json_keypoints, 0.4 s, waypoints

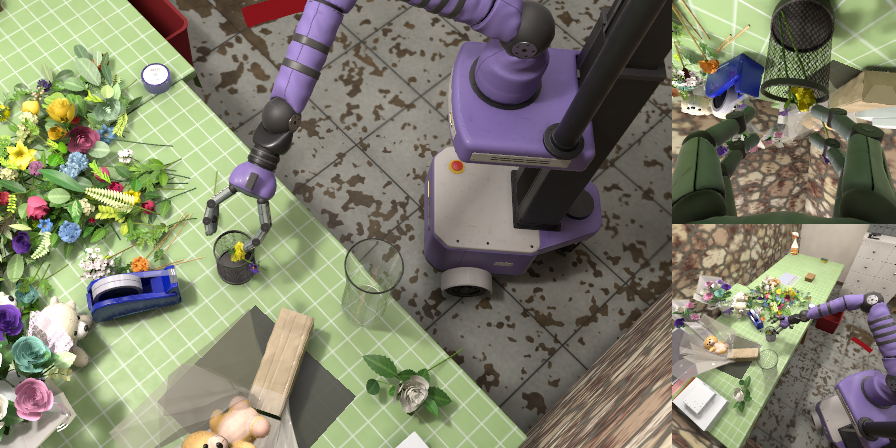R 625 447 138, 33 80 -50, -94 30 -14, 61, tips 19 -39 147, 18 38 146, -18 39 146, -18 -39 146. Camera 464 1080 1541, -3 -43 -90, -100 -5 6
{"arm": {"points": [585.1, 351.1, 198.2, 662.9, 434.8, 143.6, 586.2, 459.0, 131.9], "thumb": [18.5, -39.0, 146.7], "index": [18.4, 38.3, 146.5], "middle": [-18.4, 38.6, 146.4], "ring": [-18.4, -38.7, 146.4]}}

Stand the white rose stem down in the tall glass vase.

{"arm": {"points": [559.7, 324.1, 247.4, 640.3, 404.6, 188.6, 554.9, 431.3, 177.4], "thumb": [18.5, -43.0, 146.7], "index": [18.4, 43.3, 146.5], "middle": [-18.4, 42.6, 146.4], "ring": [-18.4, -42.7, 146.4]}}
